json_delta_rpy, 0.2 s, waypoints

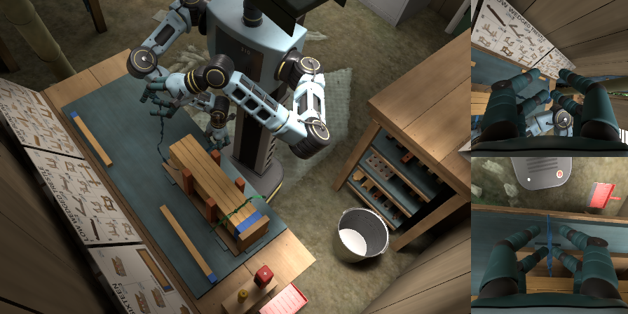R 257 23 74, 8 -1 -100, 13 99 0, 26, tips 19 -21 131, 19 21 131, -19 9 127, -19 -9 128. L 497 -8 557, 51 -64 -58, 2 -67 75, 26, tips 18 21 131, 19 -21 131, -19 -8 127, -19 9 128. Base. Camera 899 541 1414, -42 -27 -87, -62 79 5

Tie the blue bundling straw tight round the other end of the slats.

{"right": {"position": {"x": -1.4, "y": -10.0, "z": 45.7}, "rotation": {"roll": 1.3, "pitch": -0.3, "yaw": 7.5}, "thumb": {"thumb_x": 0.0, "thumb_y": -0.1, "thumb_z": 0.0}, "index": {"index_x": 0.0, "index_y": 0.1, "index_z": 0.1}, "middle": {"middle_x": 0.0, "middle_y": -5.8, "middle_z": -2.7}, "ring": {"ring_x": 0.0, "ring_y": 5.8, "ring_z": -2.8}}, "left": {"position": {"x": -6.5, "y": 11.4, "z": -29.6}, "rotation": {"roll": 0.1, "pitch": 0.7, "yaw": -1.0}, "index": {"index_x": 0.0, "index_y": 0.4, "index_z": -0.1}, "middle": {"middle_x": 0.0, "middle_y": 12.8, "middle_z": -6.8}, "ring": {"ring_x": 0.0, "ring_y": -12.9, "ring_z": -6.8}}}
